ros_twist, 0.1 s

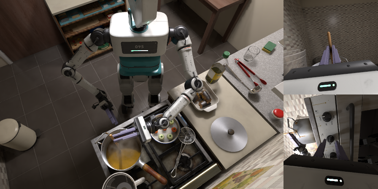R 436 -185 795, 87 49 0, -15 26 -96, 40. L 639 -123 1130, 34 -93 16, -94 -34 0, 11. Base. Camera 864 13 1978, -48 0 -88, 1 100 -1

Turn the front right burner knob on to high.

right_twist: {linear: {x: 0.000, y: 0.000, z: 0.000}, angular: {x: 0.00, y: 0.00, z: 0.00}}
right_gripper: {position: 0.040}
left_twist: {linear: {x: 0.146, y: -0.024, z: 0.000}, angular: {x: -0.01, y: 0.00, z: 0.20}}
left_gripper: {position: 0.000}
cmd_vel: {linear: {x: 0.000, y: 0.000}, angular: {z: 0.00}}
